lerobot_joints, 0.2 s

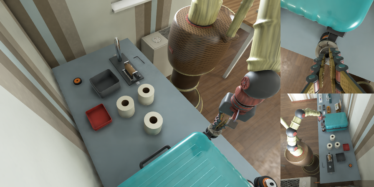R joints -68 32 24 82 0 43 -152, 273 595 218, 0 0 -100, 64 -77 0, 8. Torso joints 321. Base. Camera 652 736 828, -17 -54 -83, -95 32 -2
{"j1.pos": -67.6, "j2.pos": 31.7, "j3.pos": 23.9, "j4.pos": 81.7, "j5.pos": 0.4, "j6.pos": 42.5, "j7.pos": -152.2, "grip.pos": 6, "t1.pos": 320.8, "forward.pos": 0.0, "left.pos": 0.0, "turn_left.pos": 0.0}

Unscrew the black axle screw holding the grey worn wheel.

{"j1.pos": -67.5, "j2.pos": 31.5, "j3.pos": 24.0, "j4.pos": 81.8, "j5.pos": 0.3, "j6.pos": 42.5, "j7.pos": -165.9, "grip.pos": 17, "t1.pos": 320.8, "forward.pos": 0.1, "left.pos": -0.1, "turn_left.pos": 0.0}
